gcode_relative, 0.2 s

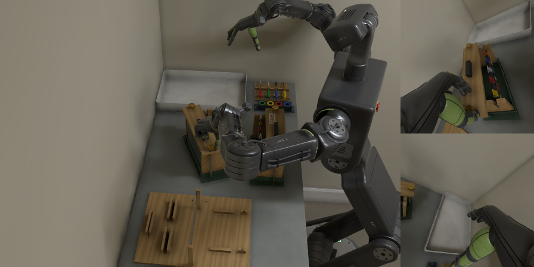R 469 -248 330, 0 0 -100, 100 1 0, 96, tips 15 -12 123, 21 106 124, 4 106 125, -13 107 122, -28 104 102. L 439 163 177, 0 0 -100, -88 48 0, 41, tips 20 -19 125, 23 -75 126, 6 -75 125, -10 -40 66, -21 -39 59. Base. Camera -61 1376 1390, 30 -68 -67, -92 -40 -1

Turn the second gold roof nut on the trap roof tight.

T1 G91 G1 X-0.2 Y0.7 Z0.2
T2 G91 G1 X0.8 Y6.5 Z-0.1 A0.0 B0.0 C0.0 S44.4
T2 M100 (thumb) -1.7 0.3 0.1
